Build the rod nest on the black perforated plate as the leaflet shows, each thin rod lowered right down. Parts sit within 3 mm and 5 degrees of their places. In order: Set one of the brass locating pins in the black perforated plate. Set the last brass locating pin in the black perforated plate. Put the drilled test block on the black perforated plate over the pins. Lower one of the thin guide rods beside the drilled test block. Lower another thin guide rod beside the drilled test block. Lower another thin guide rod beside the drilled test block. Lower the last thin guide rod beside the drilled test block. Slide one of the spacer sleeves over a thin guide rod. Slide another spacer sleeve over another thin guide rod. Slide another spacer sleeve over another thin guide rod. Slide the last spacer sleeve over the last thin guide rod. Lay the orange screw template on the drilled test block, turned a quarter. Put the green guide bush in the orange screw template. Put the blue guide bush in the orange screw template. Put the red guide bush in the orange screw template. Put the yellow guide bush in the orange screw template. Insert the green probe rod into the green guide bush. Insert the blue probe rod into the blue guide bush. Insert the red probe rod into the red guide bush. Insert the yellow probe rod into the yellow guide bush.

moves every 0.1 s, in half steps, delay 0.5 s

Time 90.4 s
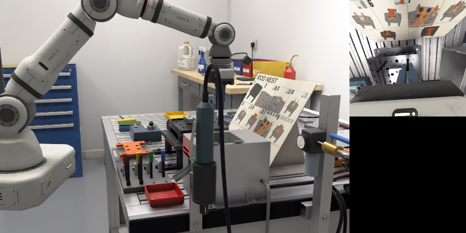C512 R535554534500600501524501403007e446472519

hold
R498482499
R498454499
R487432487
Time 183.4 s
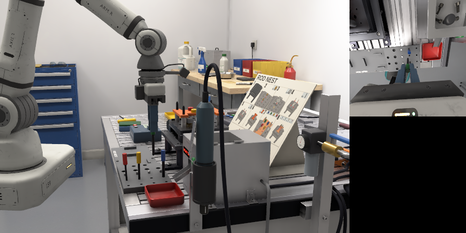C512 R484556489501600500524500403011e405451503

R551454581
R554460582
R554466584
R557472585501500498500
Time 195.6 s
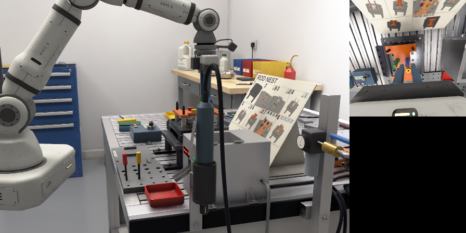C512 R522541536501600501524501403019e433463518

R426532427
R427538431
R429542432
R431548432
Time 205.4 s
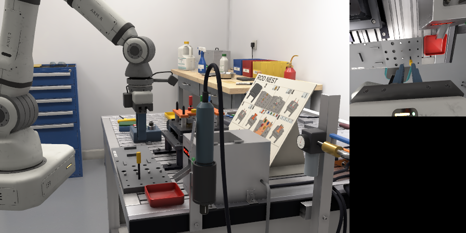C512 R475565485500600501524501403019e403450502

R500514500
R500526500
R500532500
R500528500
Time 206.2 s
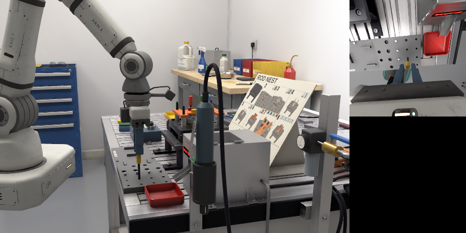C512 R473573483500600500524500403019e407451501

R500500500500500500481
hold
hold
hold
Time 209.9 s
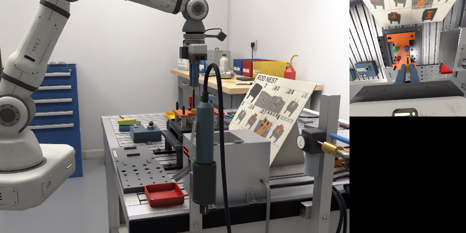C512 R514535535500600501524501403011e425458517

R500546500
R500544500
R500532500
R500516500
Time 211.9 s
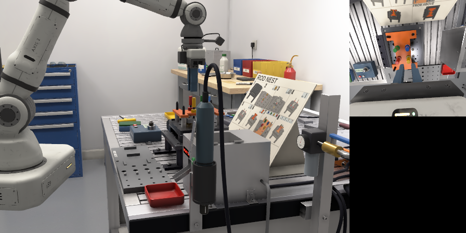C512 R512536536500600501524501403019e423457517

R500500500500500500534
hold
R500500500
hold
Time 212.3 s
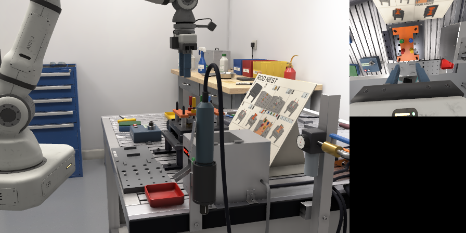C512 R507527538501600501524501403047e417455516

hold
hold
hold
hold
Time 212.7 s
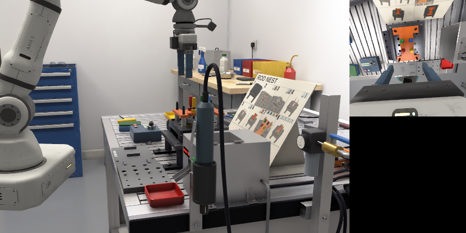C512 R507527538501600501524501403083e417455517

hold
hold
hold
hold
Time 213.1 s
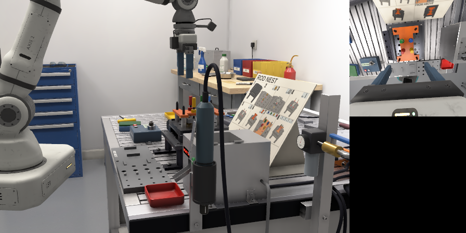C512 R507527538501600501524501403090e417455517

hold
hold
hold
hold
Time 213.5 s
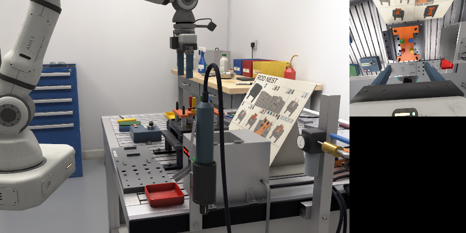C512 R507527538501600501524501403090e417455517

done
